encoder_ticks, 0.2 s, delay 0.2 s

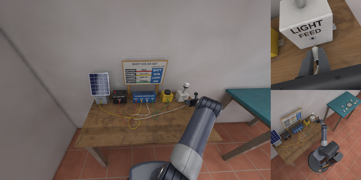R joints 43 75 45 57 36 97, 678 -425 52, 73 -1 -68, -1 -100 0, 13. Torso joints 537. Base. Camera 27 147 755, 78 -4 -62, -5 -100 0
2537,2896,2563,2697,2456,3150,13,537,0,0,2048

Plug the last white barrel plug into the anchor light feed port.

2534,2900,2550,2686,2459,3165,0,537,0,0,2048
